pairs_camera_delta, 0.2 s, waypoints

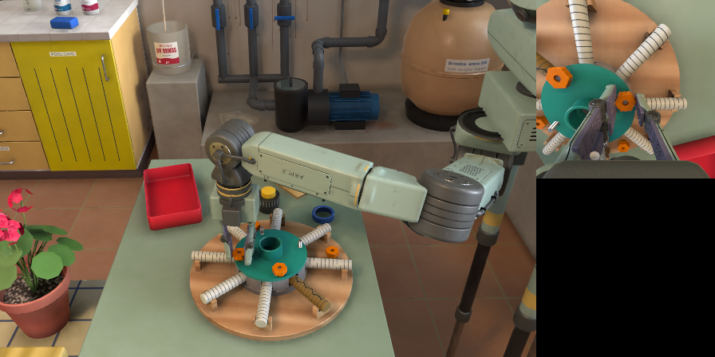R -58 143 1013, 3 83 56, -99 -5 12, 26. Base. Camera 775, -2 -83 -56

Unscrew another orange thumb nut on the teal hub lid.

position x=+1 y=+1 z=+0 rotation rx=-0.7 ry=-24.4 rz=-16.6 grip=-3 | base forward=+0 left=+0 turn_left=+0.0
